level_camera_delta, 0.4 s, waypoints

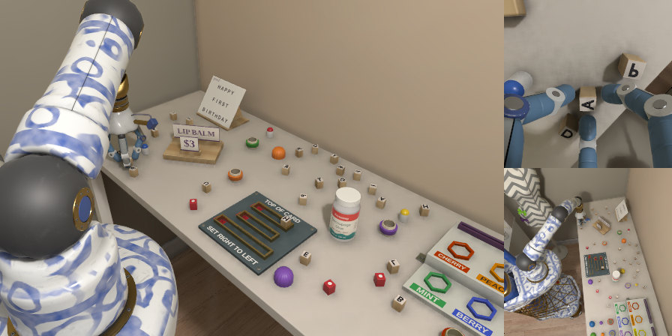R -331 607 934, 0 100 0, -69 0 -72, 30, tips 0 -23 147, 20 12 147, -20 11 146. Base. Camera 1361, 0 56 83, 100 0 0

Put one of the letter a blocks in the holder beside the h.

R500499500500500500483t500511500i491495500m509495500
